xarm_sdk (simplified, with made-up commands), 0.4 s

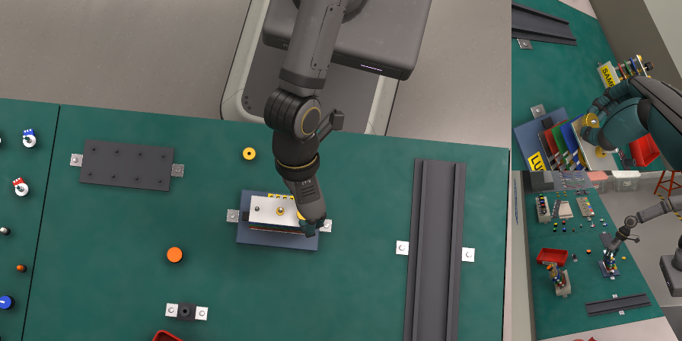R 498 61 112, 9 -8 -99, 83 55 3, 15, tips 12 27 103, 18 55 105, 4 55 105. Base. Camera 703 50 1344, -20 -6 -98, -27 96 -1
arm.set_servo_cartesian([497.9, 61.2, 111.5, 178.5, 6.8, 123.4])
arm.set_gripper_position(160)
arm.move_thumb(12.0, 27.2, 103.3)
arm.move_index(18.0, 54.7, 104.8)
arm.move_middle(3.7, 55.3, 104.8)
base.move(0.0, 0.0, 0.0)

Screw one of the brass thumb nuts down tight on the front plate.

arm.set_servo_cartesian([493.8, 57.6, 111.9, 178.2, 6.9, 89.2])
arm.set_gripper_position(2)
arm.move_thumb(16.5, 50.1, 94.0)
arm.move_index(17.1, 36.1, 97.9)
arm.move_middle(3.7, 44.3, 100.8)
base.move(0.1, 0.0, 0.0)
